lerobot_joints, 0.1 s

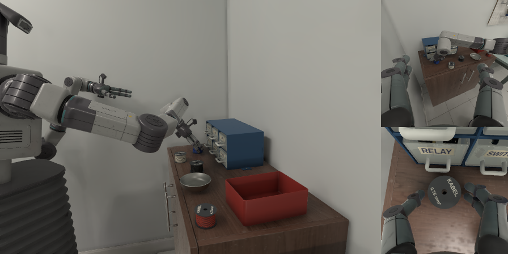R joints 67 40 -50 77 -149 84 -26, 744 -354 30, 43 -35 -83, -63 -78 1, 77, tips 0 -48 146, 12 46 147, -12 46 147. L joints 40 4 -21 132 54 -81 80, 548 -36 318, 35 -90 -27, -93 -36 -1, 126, tips 0 75 145, 12 -74 147, -12 -74 147. Torso joints 195. Camera -167 -975 376, 79 57 -21, 57 -82 -5
{"right_j1.pos": 67.0, "right_j2.pos": 40.2, "right_j3.pos": -49.8, "right_j4.pos": 77.4, "right_j5.pos": -149.3, "right_j6.pos": 84.3, "right_j7.pos": -26.5, "right_grip.pos": 61, "right_thumb_x.pos": 0.0, "right_thumb_y.pos": -47.8, "right_thumb_z.pos": 145.9, "right_index_x.pos": 11.5, "right_index_y.pos": 46.5, "right_index_z.pos": 146.8, "right_middle_x.pos": -11.5, "right_middle_y.pos": 46.5, "right_middle_z.pos": 146.8, "left_j1.pos": 39.9, "left_j2.pos": 4.3, "left_j3.pos": -21.0, "left_j4.pos": 131.9, "left_j5.pos": 53.9, "left_j6.pos": -81.4, "left_j7.pos": 79.6, "left_grip.pos": 100, "left_thumb_x.pos": 0.0, "left_thumb_y.pos": 75.2, "left_thumb_z.pos": 145.4, "left_index_x.pos": 11.5, "left_index_y.pos": -74.1, "left_index_z.pos": 146.5, "left_middle_x.pos": -11.5, "left_middle_y.pos": -74.1, "left_middle_z.pos": 146.5, "t1.pos": 194.6}

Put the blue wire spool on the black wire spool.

{"right_j1.pos": 66.9, "right_j2.pos": 40.2, "right_j3.pos": -49.8, "right_j4.pos": 77.5, "right_j5.pos": -149.3, "right_j6.pos": 84.3, "right_j7.pos": -26.5, "right_grip.pos": 56, "right_thumb_x.pos": 0.0, "right_thumb_y.pos": -42.8, "right_thumb_z.pos": 145.9, "right_index_x.pos": 11.5, "right_index_y.pos": 41.5, "right_index_z.pos": 146.8, "right_middle_x.pos": -11.5, "right_middle_y.pos": 41.5, "right_middle_z.pos": 146.8, "left_j1.pos": 39.9, "left_j2.pos": 4.3, "left_j3.pos": -21.0, "left_j4.pos": 131.9, "left_j5.pos": 53.9, "left_j6.pos": -81.4, "left_j7.pos": 79.6, "left_grip.pos": 100, "left_thumb_x.pos": 0.0, "left_thumb_y.pos": 75.2, "left_thumb_z.pos": 145.4, "left_index_x.pos": 11.5, "left_index_y.pos": -74.1, "left_index_z.pos": 146.5, "left_middle_x.pos": -11.5, "left_middle_y.pos": -74.1, "left_middle_z.pos": 146.5, "t1.pos": 194.6}
